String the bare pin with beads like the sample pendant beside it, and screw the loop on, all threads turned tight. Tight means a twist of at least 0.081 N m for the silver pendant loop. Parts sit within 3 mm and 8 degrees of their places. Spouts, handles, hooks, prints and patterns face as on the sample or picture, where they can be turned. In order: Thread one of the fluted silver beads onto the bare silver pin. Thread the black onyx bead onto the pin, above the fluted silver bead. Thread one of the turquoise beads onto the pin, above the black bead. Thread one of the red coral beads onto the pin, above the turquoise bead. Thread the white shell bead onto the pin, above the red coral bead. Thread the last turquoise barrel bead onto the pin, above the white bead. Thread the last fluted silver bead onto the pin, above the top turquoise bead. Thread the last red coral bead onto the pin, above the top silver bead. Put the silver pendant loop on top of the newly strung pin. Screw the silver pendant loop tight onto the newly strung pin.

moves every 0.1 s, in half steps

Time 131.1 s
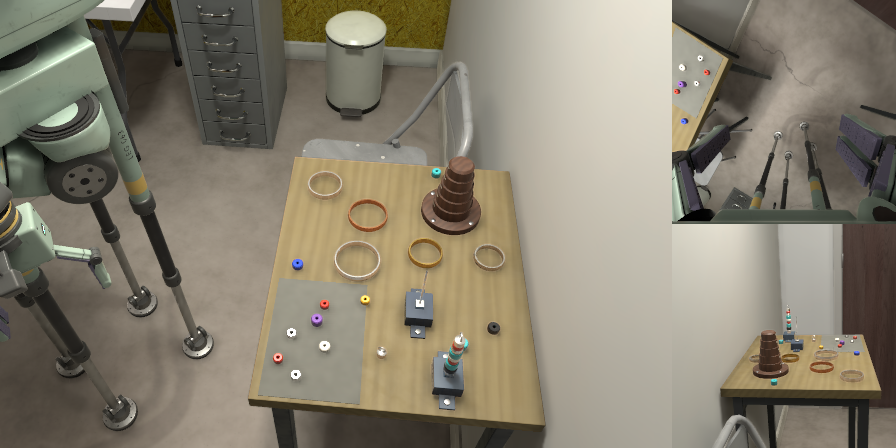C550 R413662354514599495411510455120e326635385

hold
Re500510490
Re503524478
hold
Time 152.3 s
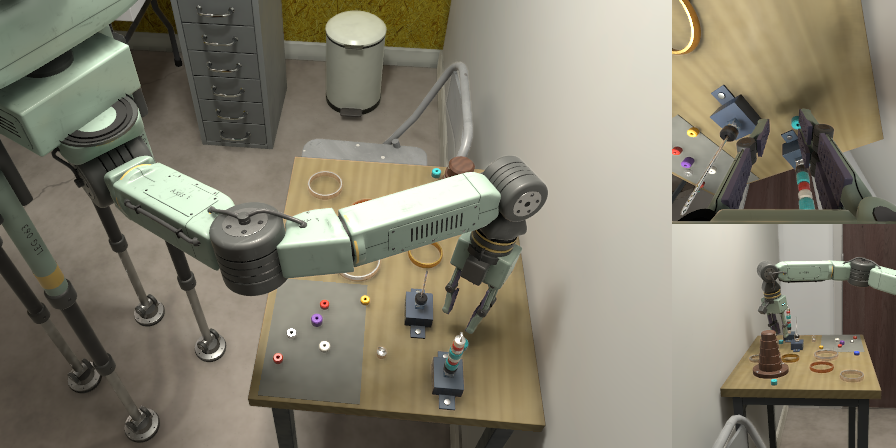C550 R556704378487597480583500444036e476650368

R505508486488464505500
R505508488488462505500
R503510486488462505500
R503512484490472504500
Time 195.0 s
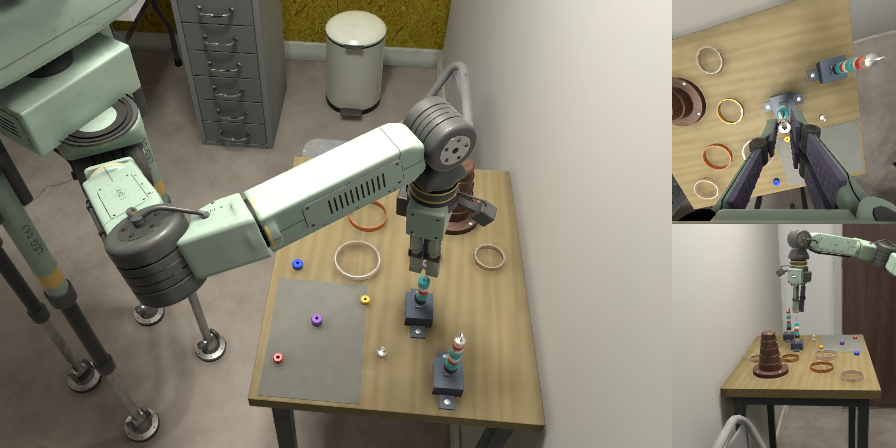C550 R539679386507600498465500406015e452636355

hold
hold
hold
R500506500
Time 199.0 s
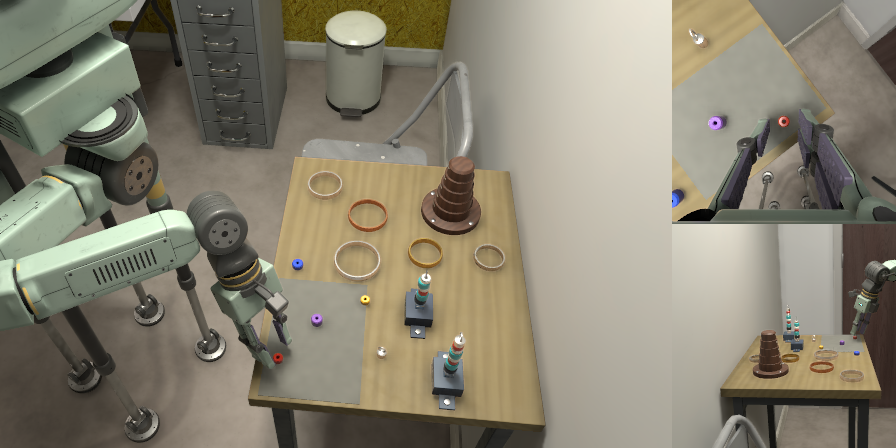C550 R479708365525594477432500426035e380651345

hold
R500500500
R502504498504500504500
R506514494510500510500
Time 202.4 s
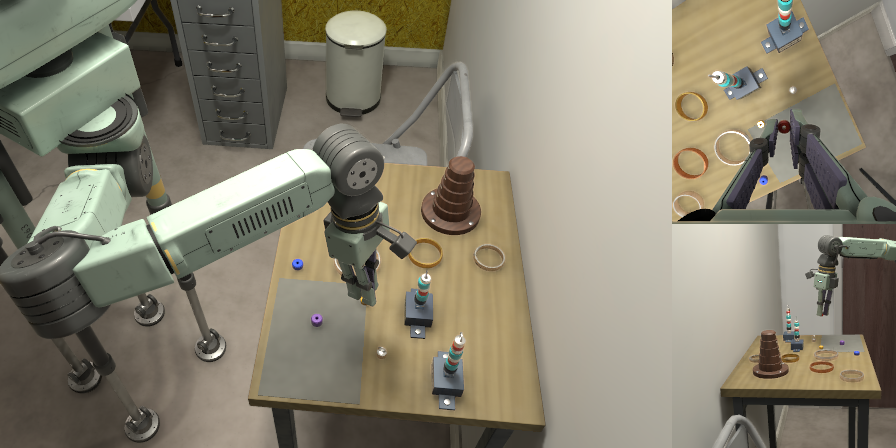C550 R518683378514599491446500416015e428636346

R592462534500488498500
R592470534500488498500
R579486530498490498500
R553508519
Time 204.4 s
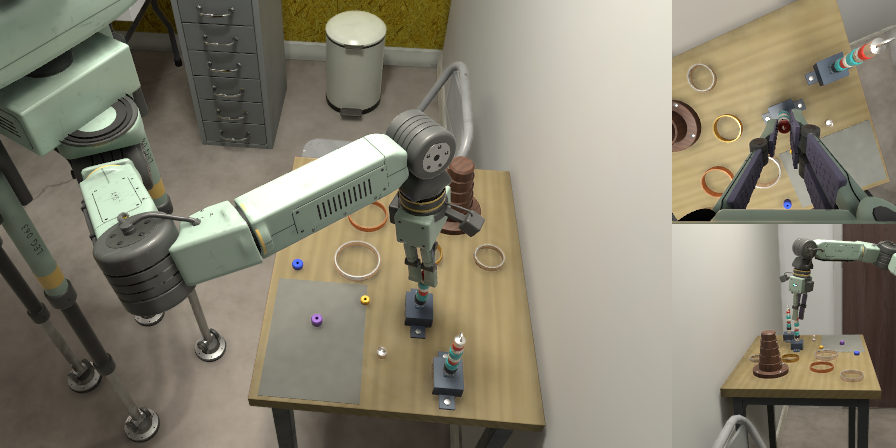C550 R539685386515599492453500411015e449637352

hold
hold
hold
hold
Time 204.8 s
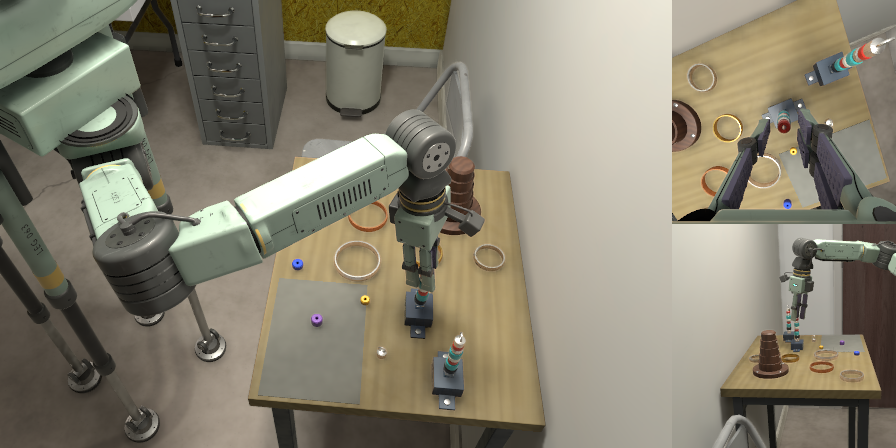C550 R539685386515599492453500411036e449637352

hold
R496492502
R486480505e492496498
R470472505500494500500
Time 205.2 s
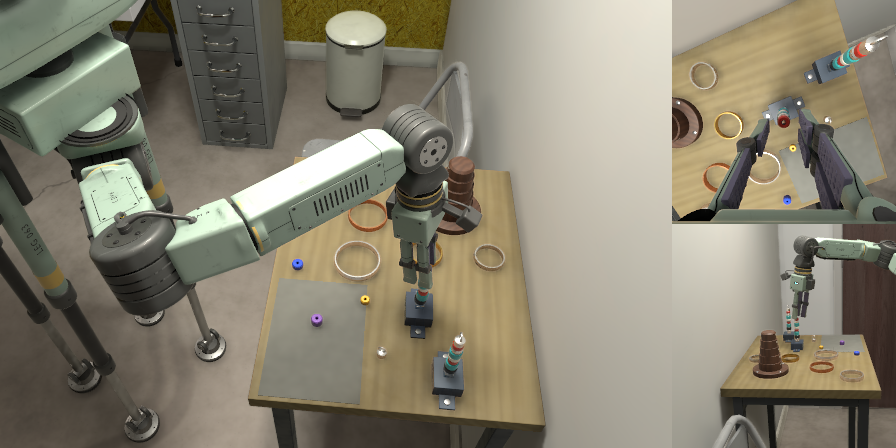C550 R537683386515598492454500411036e448636352

R456472498502484502500
R453486484504476506500
R461508472504468508500
R470526465504464508491
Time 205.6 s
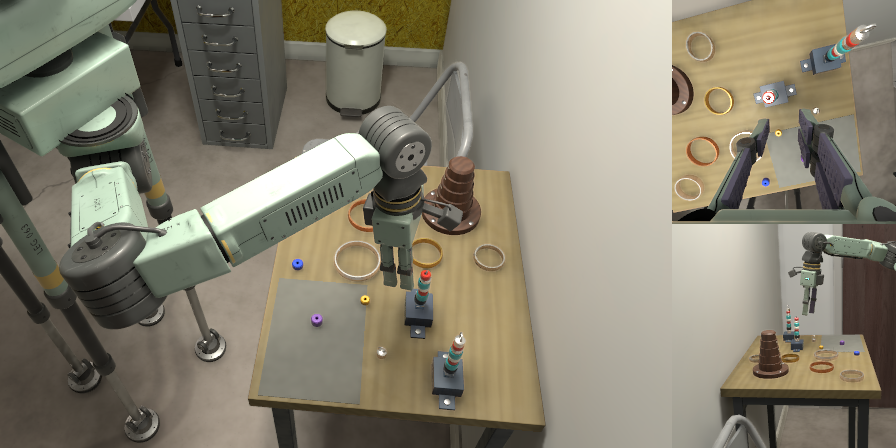C550 R529682383513599496471500404036e441638348

R476536463502464508500
R482542461502464508500
R486546463500464508500
R490548463500464510500
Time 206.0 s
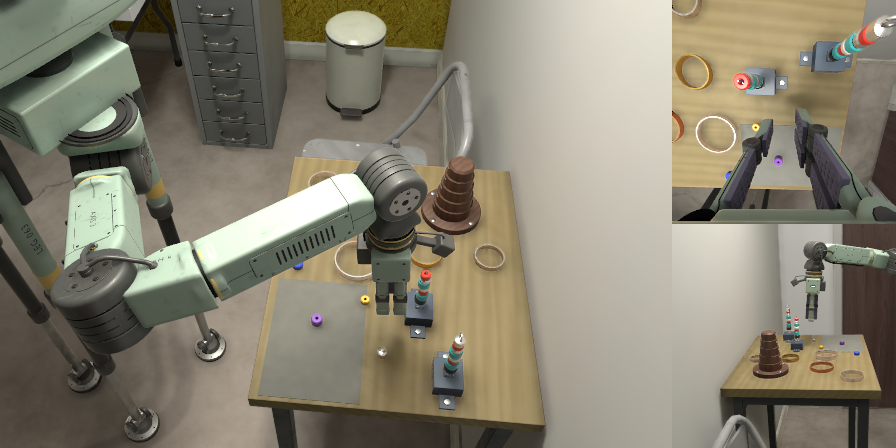C550 R525690375508600500497500400027e437645345

R490546465500464510500
R492548466500464508500
R494550466500462508500
R495546472498468506500
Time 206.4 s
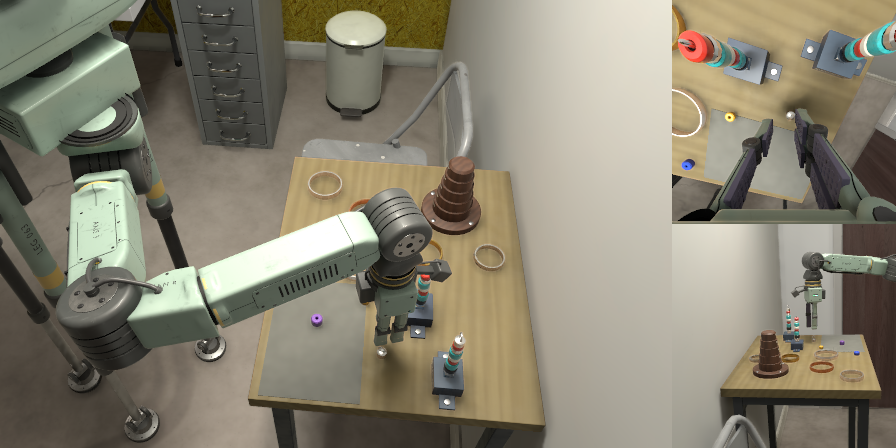C550 R523700368501600501523501403027e436651343

R497540480498478504500
R499528488498490502500
R500514494
hold
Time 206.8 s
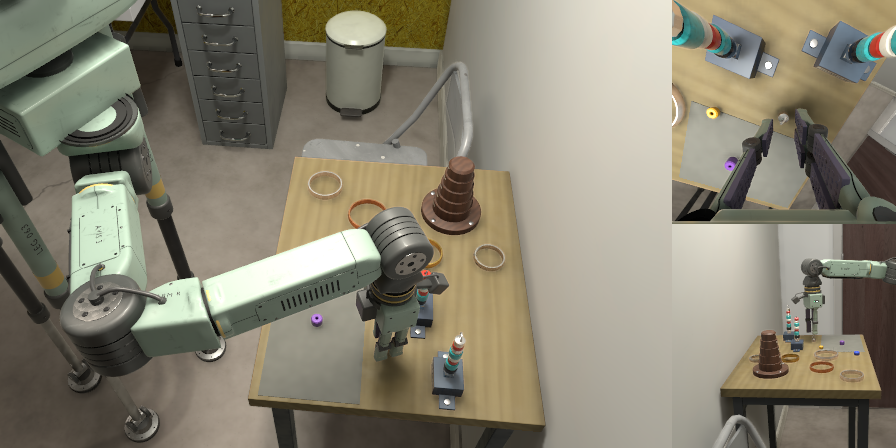C550 R523705366500600500530500405027e436654342

hold
hold
R500508502
R500520502
R500530500
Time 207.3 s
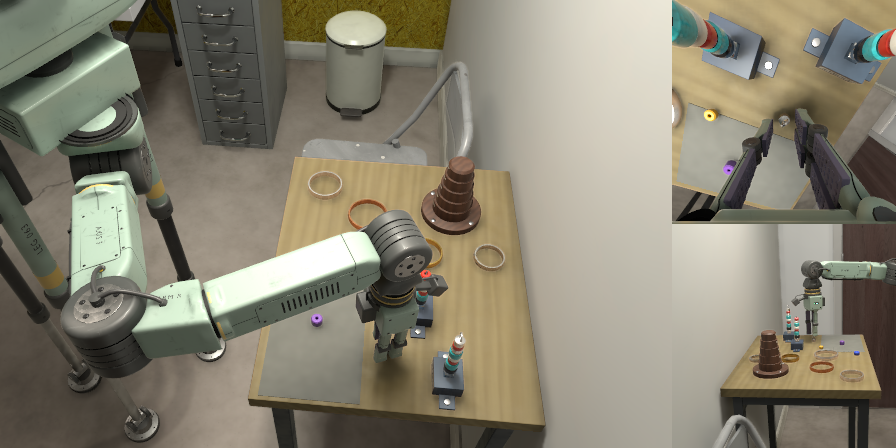C550 R523708366500600500529500404027e436655342

R498530500
R498528500
R500522502
R500514500
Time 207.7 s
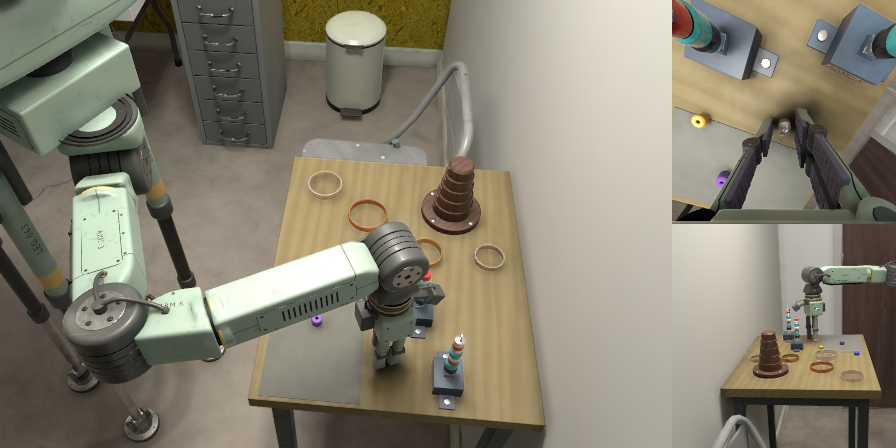C550 R523713366500600500530500404027e436658341

hold
hold
R500498500500500500497
hold
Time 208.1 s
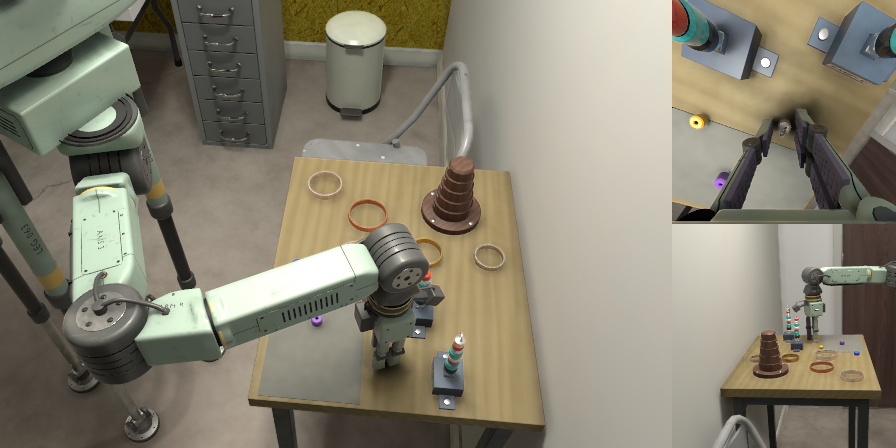C550 R523713366500600500529500404025e436658341

R500500500500500500473
hold
hold
hold
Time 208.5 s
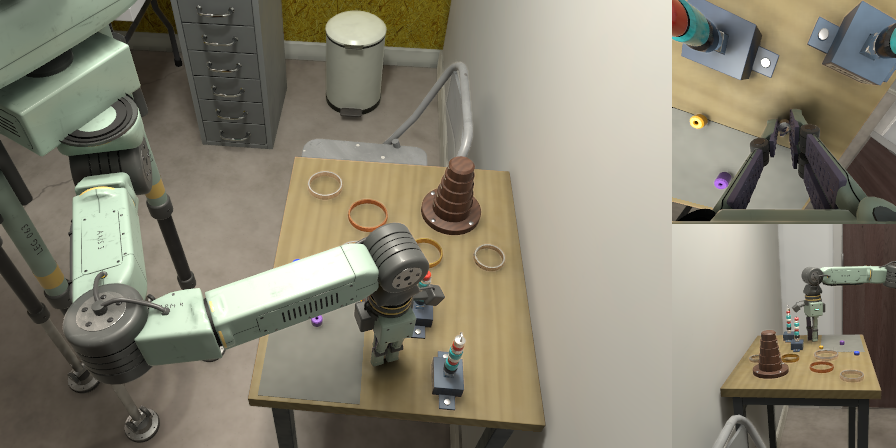C550 R523713366500600500530500404014e436658341

hold
hold
R500498500
R502482500
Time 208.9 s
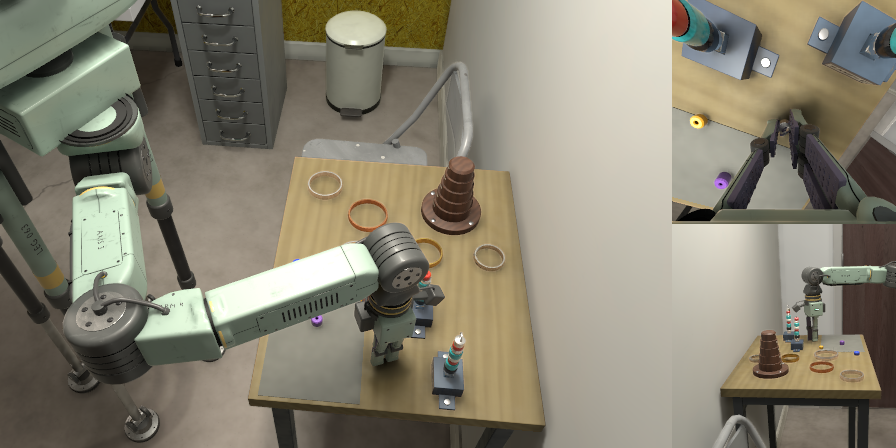C550 R523713366500600500529500404013e436658341

R502462502500496500500
R506442506500484500500
R509432512500470500500
R515428519500464500500
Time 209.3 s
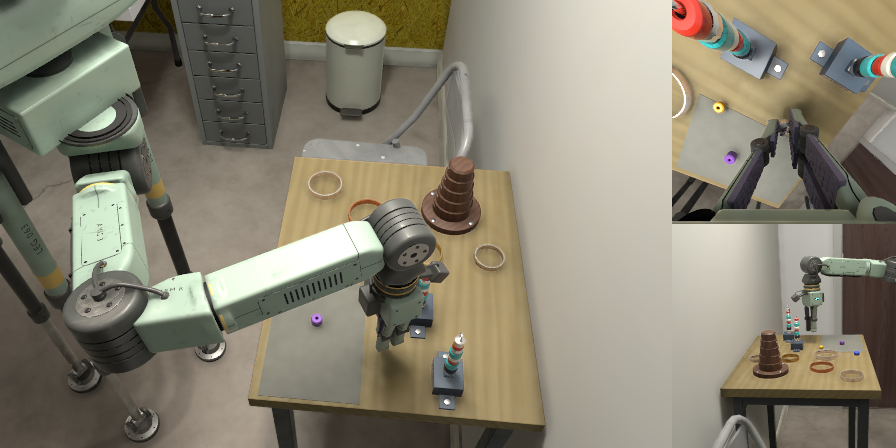C550 R524701368500600500543500410013e438653343

R521430523500462500500
R525432529500460500500
R527438531500460500500
R532442538500462500500
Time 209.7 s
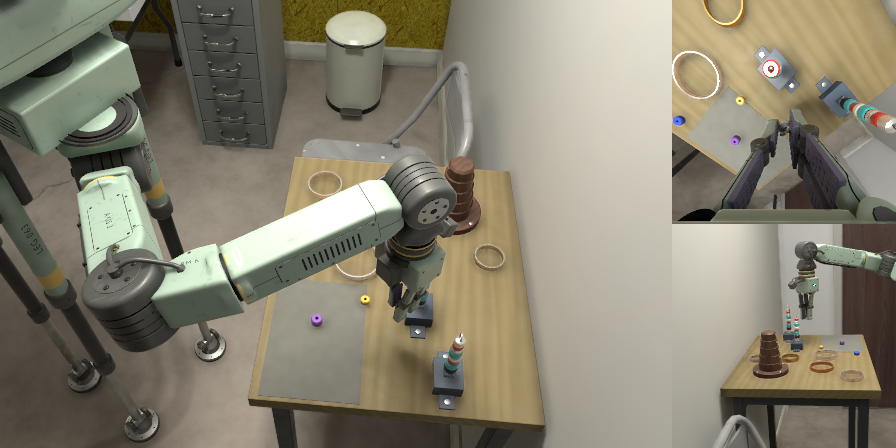C550 R529687374500600500566500425013e444647346

R536446542500462500500
R538454546500462500500
R540462546500462500500
R534484540500472500500
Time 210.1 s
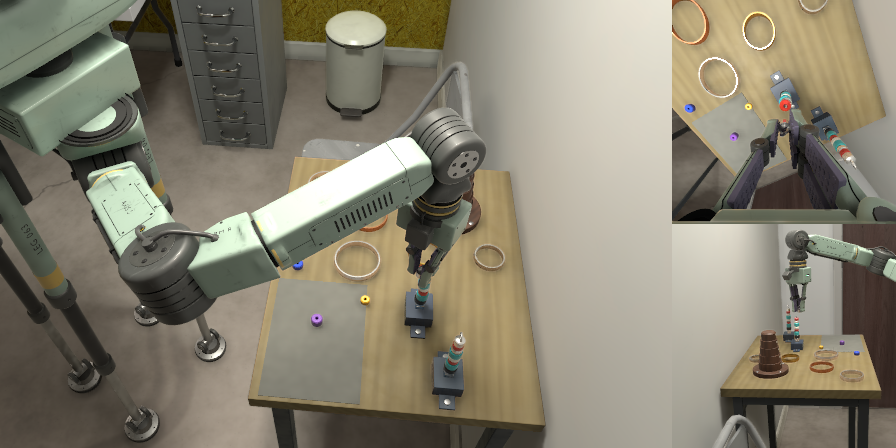C550 R537678383500600500584500445013e454643353

R525504527500486500500
R511510515500494500500
R504504504
hold
hold
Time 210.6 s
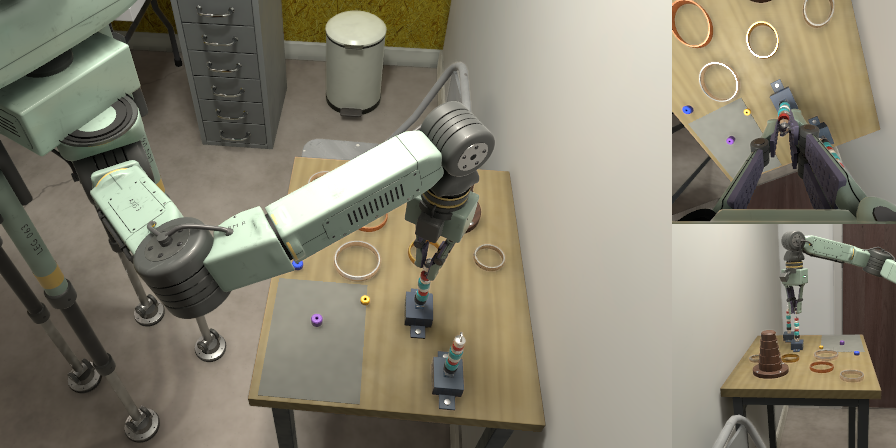C550 R540679385500600500586500449013e458643355

R500506500
R500510500
R500514500
R500512500
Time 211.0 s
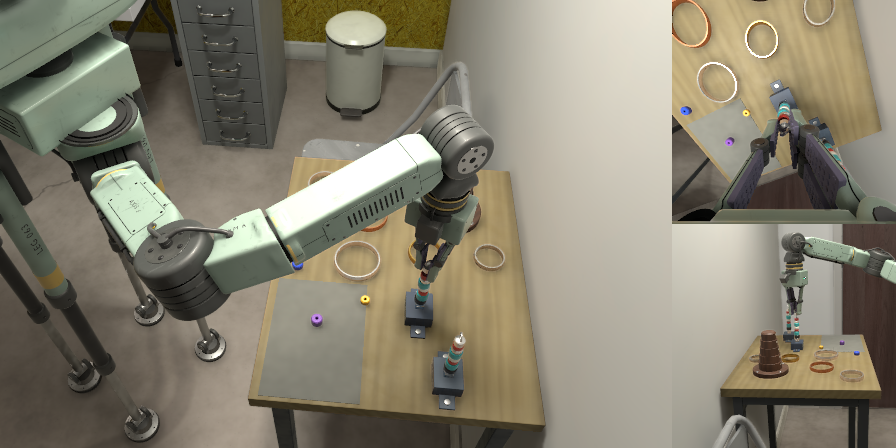C550 R540681386500600500586500449013e458644355

R500510500
R500508500
R500506500
hold
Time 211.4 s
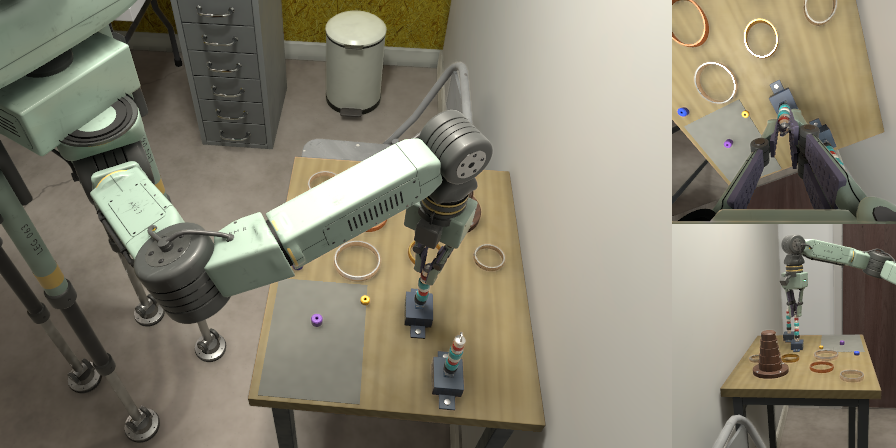C550 R540683386500600500586500449013e458645354

hold
R500502498500542500500e494486502
R500502500500586500500
R500502500500608500500
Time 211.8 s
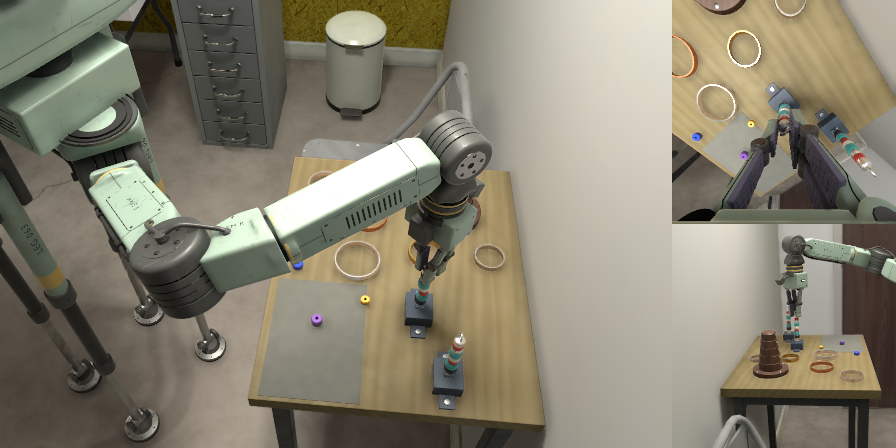C550 R540683386500600500560500420013e457643355

R500502500500608500500
R500502500500610500500
R500502500500610500500
R500502500500610500500
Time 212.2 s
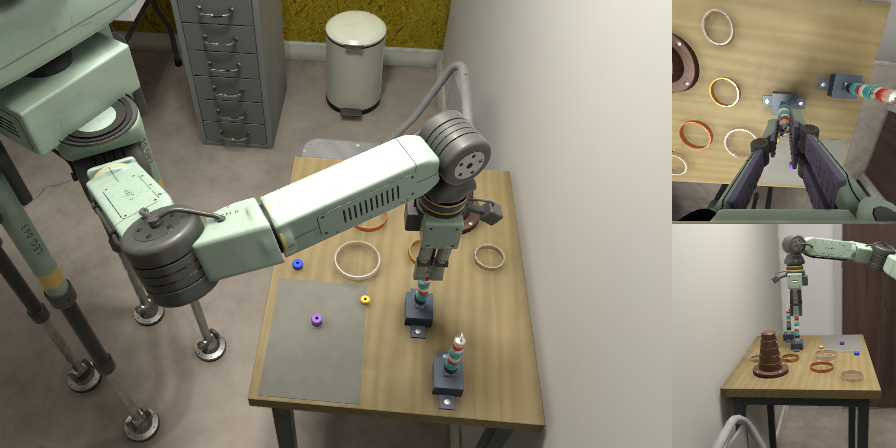C550 R540683386500600500487500401013e456638356

R500502500500610500500
R500502500500608500500e496484506
R500502500500608500500e500500500
R500502498502610500500
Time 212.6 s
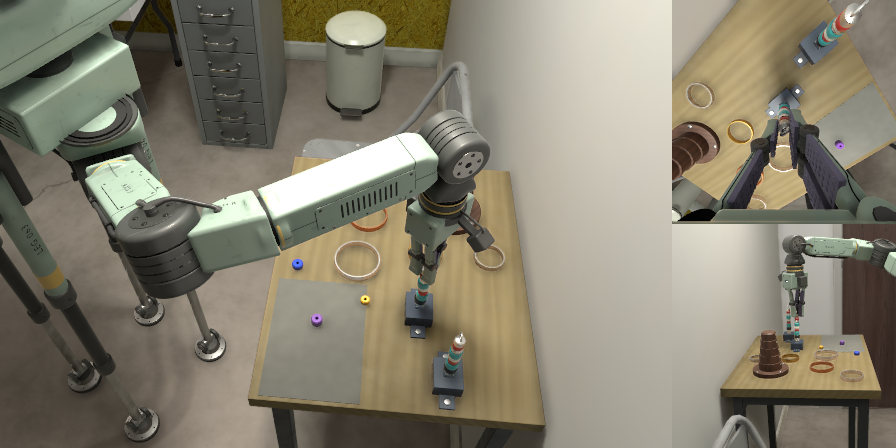C550 R540683386501600500422501438013e454635357

R502502498502608500500e502504498
R500502500500610500500e504508498
R500502500500608502500
R500502500500608500500e502502500
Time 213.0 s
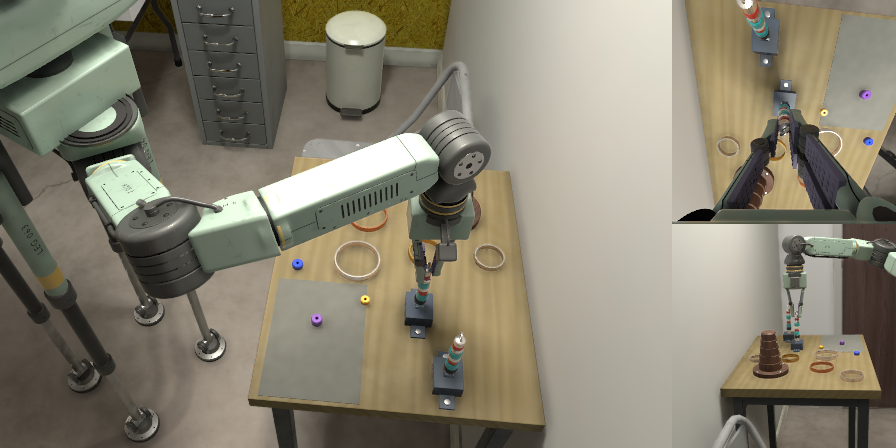C550 R540683385500600500400500510013e455635357

R500502500502610500500e502504498
R500502500500610500500
R500502500500602500500
R500502500500566500500
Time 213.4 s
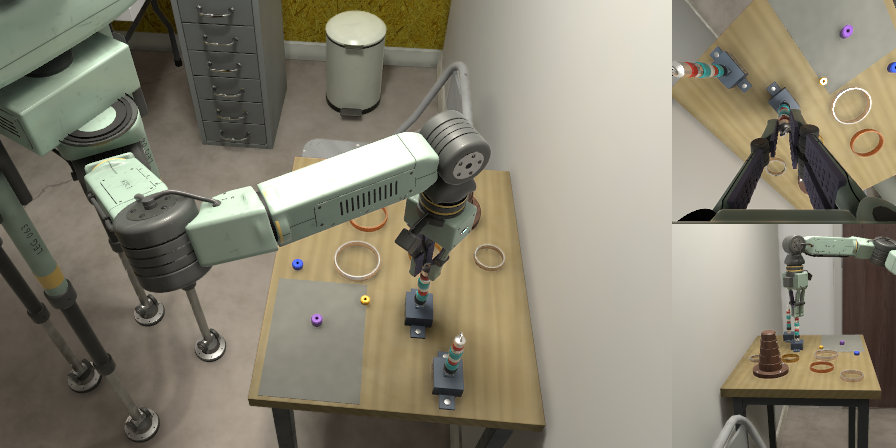C550 R540683385501600500433501574013e454633357

hold
R500502500502504500500
hold
R500502500500500500510
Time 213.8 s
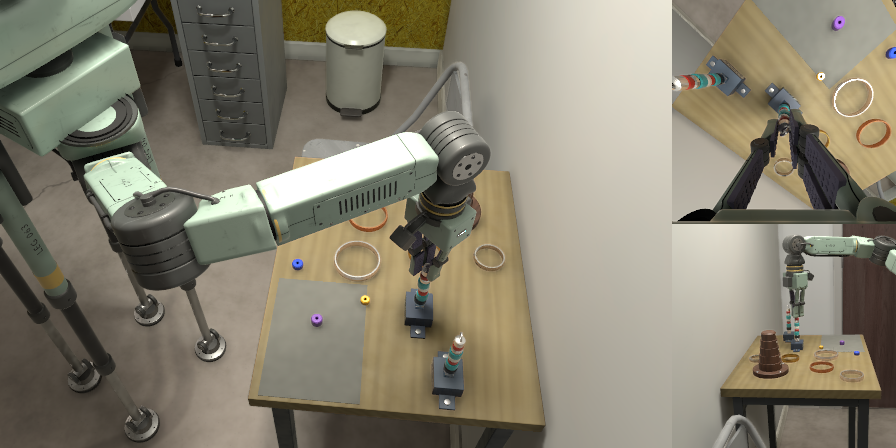C550 R540683385501600500437500577013e454632358

hold
hold
hold
R500498500500492500500
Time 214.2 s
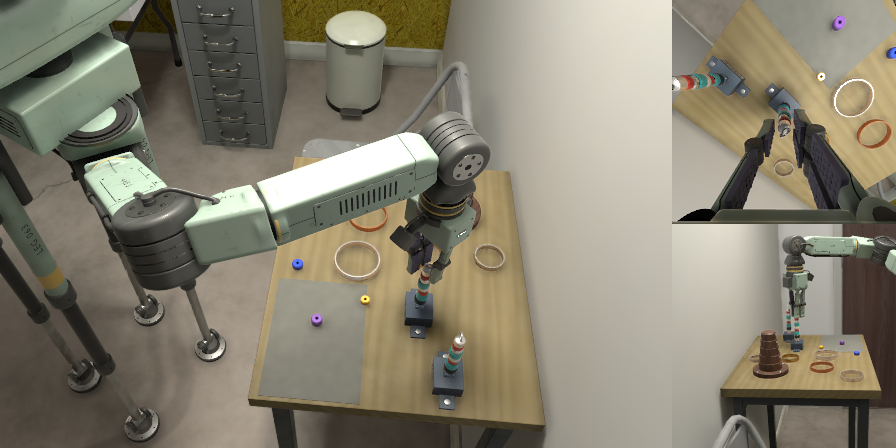C550 R540683385501600500436500577023e454632358

R502498500500454500500
R502498500500412500500
R500500500500388500500
R500500500500386500500
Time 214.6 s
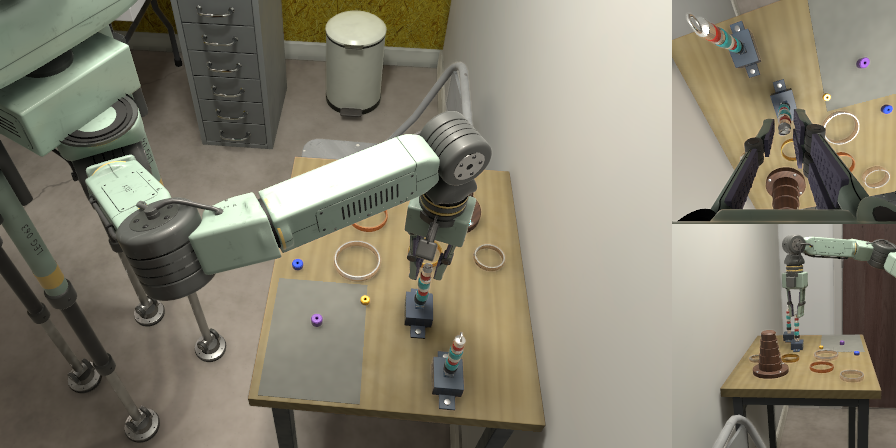C550 R540683385500600501404500527023e455635357

R500500500500384500500e510532490
R500500502500382500500
R500500502498382500500
R500500500498386500500
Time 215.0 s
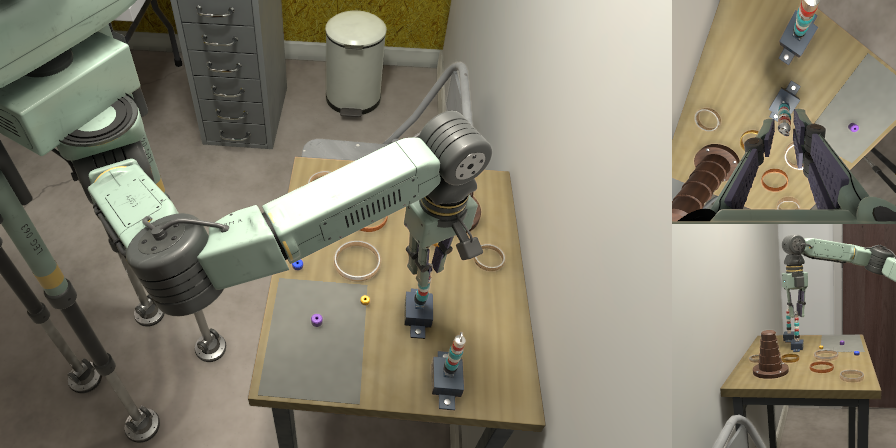C550 R540683385500600500410500456023e457641355

R500500500500384500500
R500502500500384500500
R500500500500382500500e500510498
R500500500500386500500e496498500
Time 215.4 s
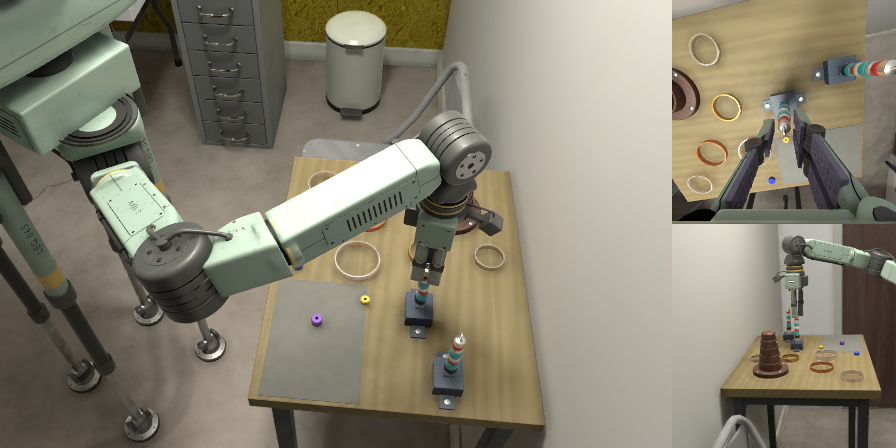C550 R540683385500600500481500402023e458644354

R500500500500384500500
R500500500500384500500
R500500500500382500500e498496500
R500500500500386500500
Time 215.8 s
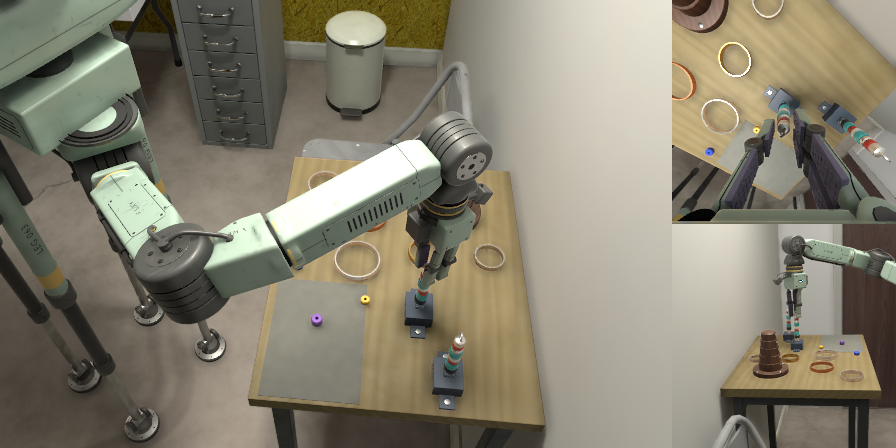C550 R540683385500600500559500419023e458645354

R498498500500386500500
R500502500500384500500e500508498
R500500498500384498500e494490500
R500498500500384500500
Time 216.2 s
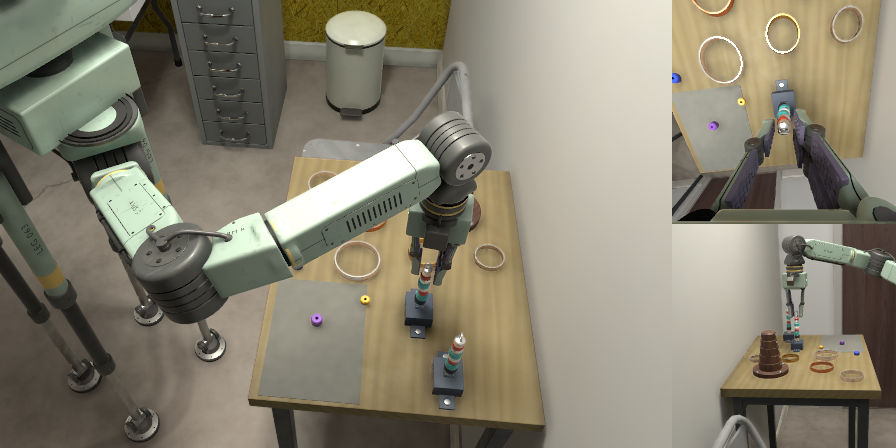C550 R540683385501600500599500488023e457645354

R500500500500384500500
R500502500500382500500e500494502
R500500500500386500500
R500498500498386498500
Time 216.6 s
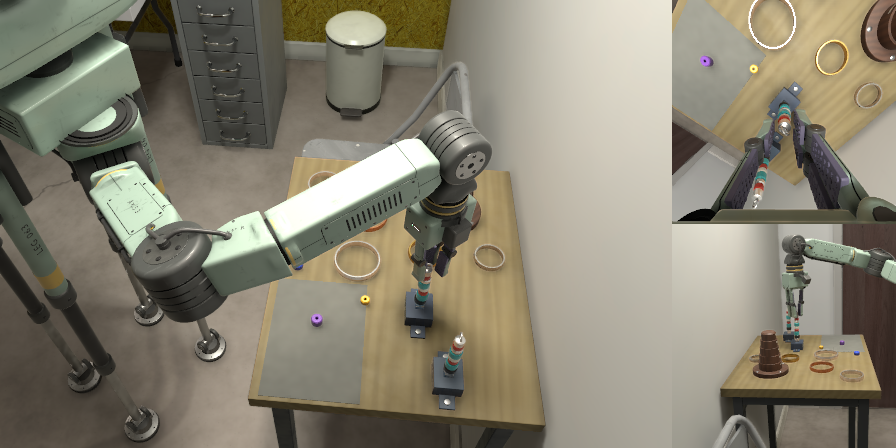C550 R539682385500600500576500564023e457644354

R502502500500384500500e500508498
R500502498500382500500e496488502
R500498500500386500500
R500498500500392500500
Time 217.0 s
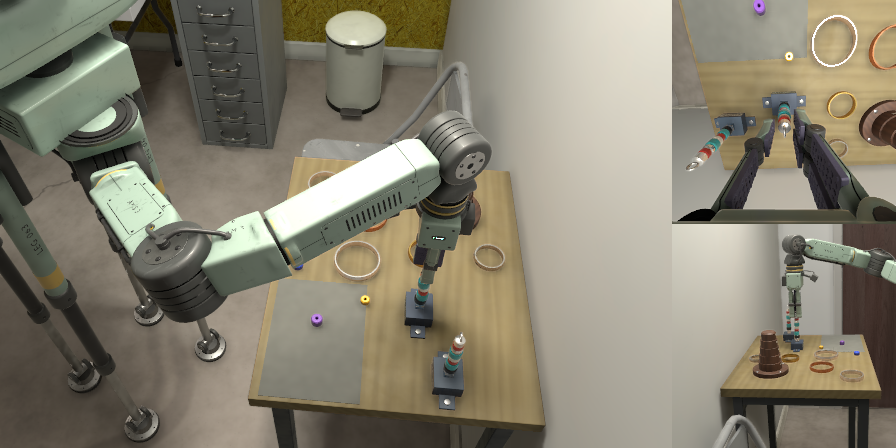C550 R540683385500600500504500600023e457644354

R500502500500430500500
hold
hold
R500500500500500500477
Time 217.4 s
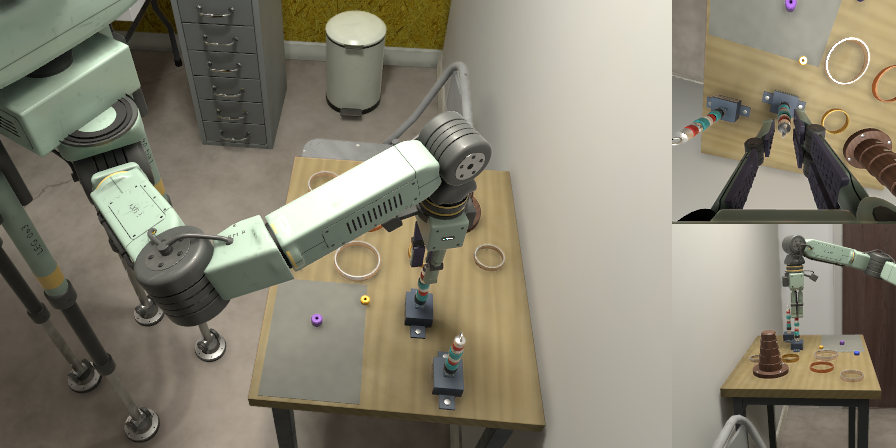C550 R540683385500600500483500599023e458646354

hold
hold
hold
hold
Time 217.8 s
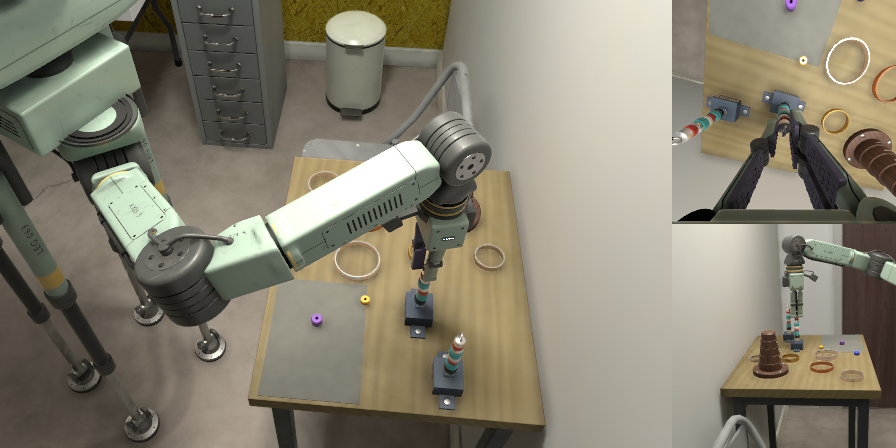C550 R540683385500600500483500599013e458646354

hold
hold
hold
R500500500500506500500
